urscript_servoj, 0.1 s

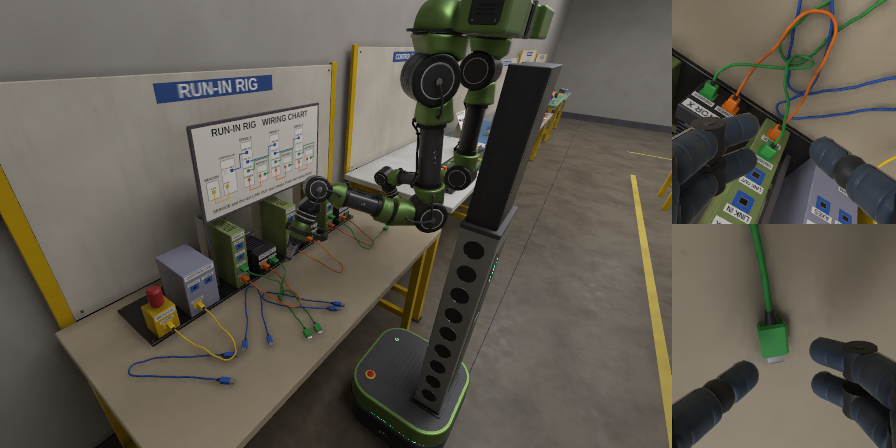R joints 0 -9 90 -8 -110 0, 361 -250 60, 18 -12 -98, 98 6 18, 31, tips 0 -24 145, 12 24 147, -12 24 147. L joints 42 -16 125 -20 -86 -100, 345 449 243, 41 -7 -91, -41 87 -26, 31, tips 0 24 145, 12 -23 147, -12 -23 146. Torso joints 817. Base. Camera -258 1066 843, 50 -71 -50, -80 -60 5
servoj([-0.0057, -0.1601, 1.5672, -0.1370, -1.9248, -0.0072]) # right
rq_move(193) # right
set_thumb([0.000, -0.024, 0.145]) # right
set_index([0.012, 0.024, 0.147]) # right
set_middle([-0.012, 0.024, 0.147]) # right
servoj([0.7376, -0.2721, 2.1764, -0.3478, -1.4946, -1.7482]) # left
rq_move(193) # left
set_thumb([0.000, 0.024, 0.145]) # left
set_index([0.012, -0.023, 0.147]) # left
set_middle([-0.012, -0.023, 0.146]) # left
set_torso([0.817])
set_base([0.000, 0.000, 0.0000])

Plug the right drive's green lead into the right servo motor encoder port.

servoj([-0.0081, -0.1423, 1.5354, -0.1368, -1.9332, -0.0060]) # right
set_index([0.012, 0.023, 0.146]) # right
set_middle([-0.012, 0.024, 0.146]) # right
servoj([0.7363, -0.2711, 2.1755, -0.3485, -1.4953, -1.7474]) # left
rq_move(194) # left
